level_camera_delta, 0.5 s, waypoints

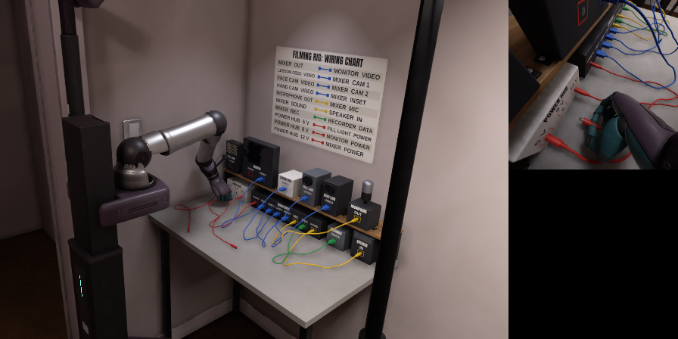R -99 840 1880, 8 87 48, 67 31 -68, 0, tips 19 35 107, 19 53 109, 7 43 63, -10 41 58, -20 38 54. Base. Camera 858, 2 34 94, 100 -5 0

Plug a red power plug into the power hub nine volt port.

R507500506500500500500t504526481i507473475m500500500r500500499l501500501
